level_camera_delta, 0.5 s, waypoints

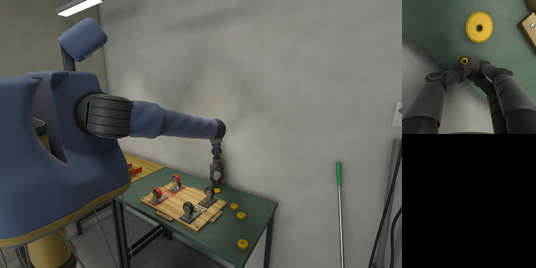R 120 783 1456, 2 100 2, -100 2 -10, 0, tips 0 -8 176, 15 8 178, -15 4 177. Base. Camera 826, 0 26 97, 100 1 0

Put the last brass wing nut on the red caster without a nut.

R469451487516508501501t500509496i500492497m500494497 B500500500
